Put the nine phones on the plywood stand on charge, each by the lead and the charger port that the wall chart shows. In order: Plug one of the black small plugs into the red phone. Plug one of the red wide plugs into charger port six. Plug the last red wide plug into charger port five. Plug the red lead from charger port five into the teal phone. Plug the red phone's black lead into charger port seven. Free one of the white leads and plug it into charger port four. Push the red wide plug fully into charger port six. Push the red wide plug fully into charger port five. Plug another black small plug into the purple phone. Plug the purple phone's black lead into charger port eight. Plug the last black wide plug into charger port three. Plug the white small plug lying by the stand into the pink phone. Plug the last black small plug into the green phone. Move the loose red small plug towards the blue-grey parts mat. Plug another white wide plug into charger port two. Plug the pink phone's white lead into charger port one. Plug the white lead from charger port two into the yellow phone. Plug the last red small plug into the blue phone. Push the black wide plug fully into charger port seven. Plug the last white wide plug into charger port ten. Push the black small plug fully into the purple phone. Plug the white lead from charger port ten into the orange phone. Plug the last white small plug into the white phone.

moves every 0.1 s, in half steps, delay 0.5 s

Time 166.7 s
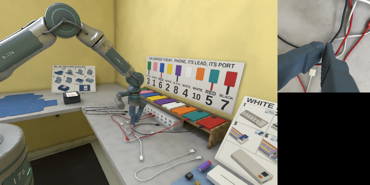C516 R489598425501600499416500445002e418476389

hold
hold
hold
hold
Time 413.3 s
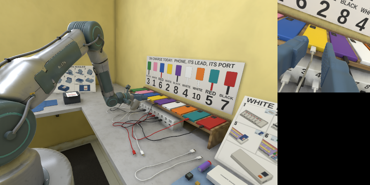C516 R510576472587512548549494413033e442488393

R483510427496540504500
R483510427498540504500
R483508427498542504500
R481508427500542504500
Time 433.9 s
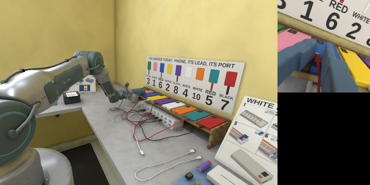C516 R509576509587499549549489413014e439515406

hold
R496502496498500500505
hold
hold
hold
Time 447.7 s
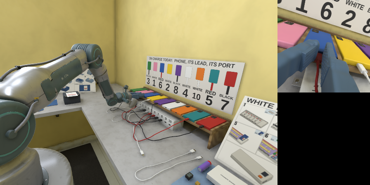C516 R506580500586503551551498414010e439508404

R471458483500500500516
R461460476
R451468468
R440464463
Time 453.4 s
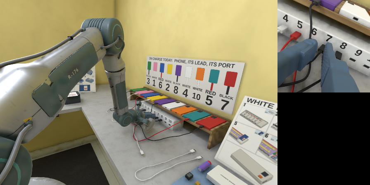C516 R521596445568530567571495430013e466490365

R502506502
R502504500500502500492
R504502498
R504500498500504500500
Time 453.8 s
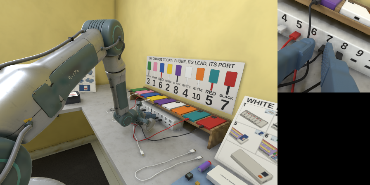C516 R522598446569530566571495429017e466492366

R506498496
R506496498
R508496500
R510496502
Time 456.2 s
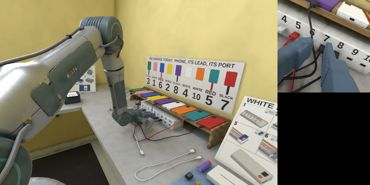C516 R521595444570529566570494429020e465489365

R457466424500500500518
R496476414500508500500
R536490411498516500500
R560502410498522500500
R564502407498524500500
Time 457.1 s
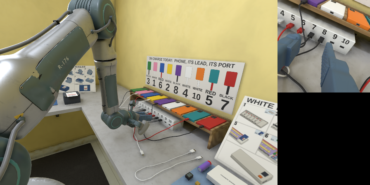C516 R516590423573530562566494425040e462479359

R560502406496528500500
R560502406496528502500
R562504409496526502500
R562510417498524500500
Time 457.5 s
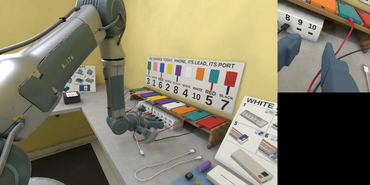C516 R529591404582532548553492415040e469478355

R553522442498520500500
R541528468498514500500
R523518487
hold
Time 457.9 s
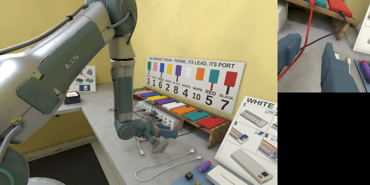C516 R542592385589534531536491407040e476477350

hold
hold
hold
hold
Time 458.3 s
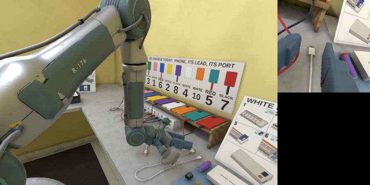C516 R554596373592534518523490403040e485480348

R498498498
R504502502500502500480
R525516517
R541530528500504500500
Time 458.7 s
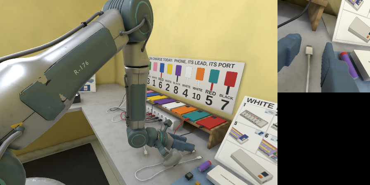C516 R555597373592534517522489403040e486481348

R531532519
R510520506
R498510498
R496506498
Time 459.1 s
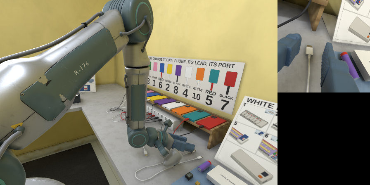C516 R555598374592534516521489403035e486482349

R498506498
R498504498
hold
R498506498500500502500
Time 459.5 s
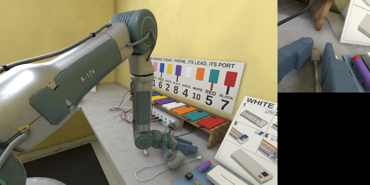C516 R561604377593534515520489403020e489488351

hold
hold
R498506498498500500497
R496506500498502500493
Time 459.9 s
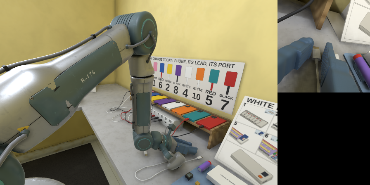C516 R561604377593534515520490403019e490490352

hold
hold
R496506494
hold
R496500494498500502497
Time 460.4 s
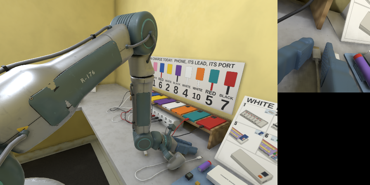C516 R561604377593534515520490402019e490490352

R496492494
R498480494
R498472496
R498478498
hold
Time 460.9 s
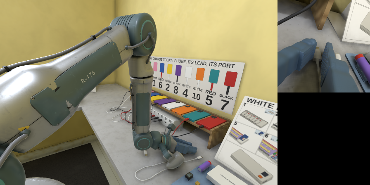C516 R561605378593534515519490402014e489490353

hold
hold
R496460496500500500493
R494422496
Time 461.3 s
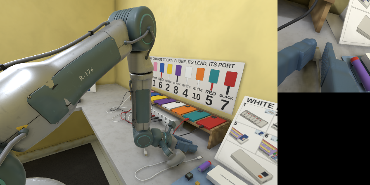C516 R560601378593535514519490402014e488487351

R488394499500498500500
R482398507
R467414533500498498500
R451438558500498498500
R439466575500496498500
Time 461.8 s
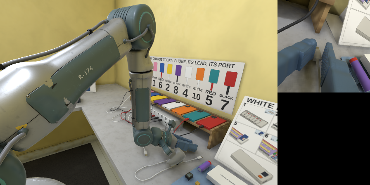C516 R560599378593535514519489402014e487484350

R434486581500496498500
R434496583
R434500585500498498500
R436504585500496498500
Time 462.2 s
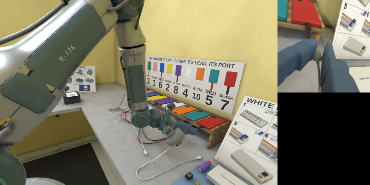C516 R556579380592535516521489403014e477469341

R442514582
R465542571500496500500
R490568558500496500500
R512584539500496500500
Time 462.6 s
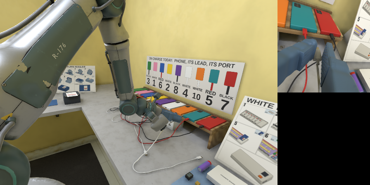C516 R543575397593534517522489403014e466468347

R523582525500496500500
R523566513
R518548507
R508524502
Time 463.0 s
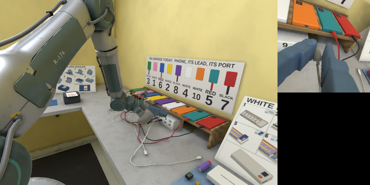C516 R532579414593533518523488404014e459476356

R502506498500498500500
hold
hold
hold
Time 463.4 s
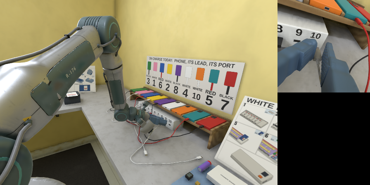C516 R536596421592533520525488404014e463491366

R512496505498502500500
R524492511496502500500
R522494509
R510494504
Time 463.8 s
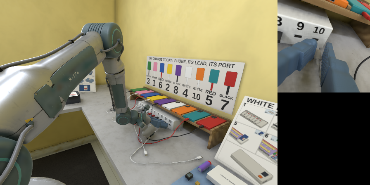C516 R537599421592533521526488404014e465493367

R504494502500500500500
R504496500
R504496500
R504496500
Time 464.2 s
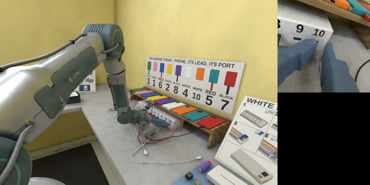C516 R539599423592533519525486404014e466494367

R504496502502500498500
R506494502502500496500
R508494502504500494500
R510494502504500494500
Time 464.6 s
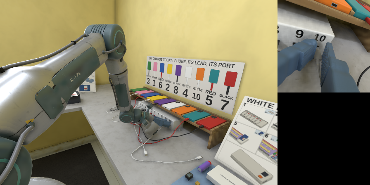C516 R541599424592534519525486404014e467494367

R512494505
R512494505
R512494505
R514494505
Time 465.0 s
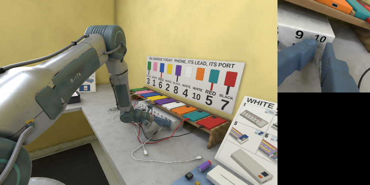C516 R542599424592533519525486404013e467495367

hold
hold
hold
R504496500500502498510
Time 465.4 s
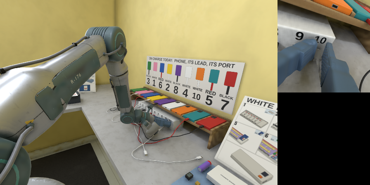C516 R542599424593531520525486404013e468496367

R502496498500502498504
R502496496
R500496496
R496494504
R486488497500500500500
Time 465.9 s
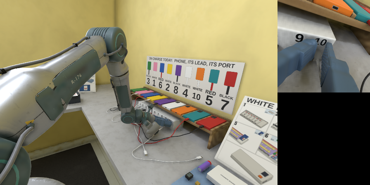C516 R543599425593531520525487404013e468496367

R476472493
R470456495502498498512
R465448521504494494500
R462448552506488490500
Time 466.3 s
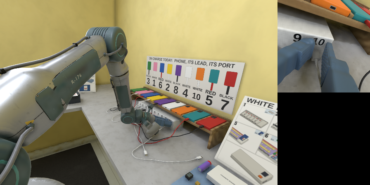C516 R543598424593530519524487404017e468496368

R457446572509482486500
R457446576511476484500
R457444574513476485500
R457446574515476485500
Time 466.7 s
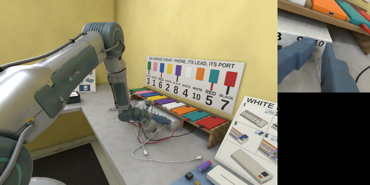C516 R539594424593530520525487404017e465492366

R459448576515476485500
R465456573515476485500
R481482559511482488500
R498504542508488492500
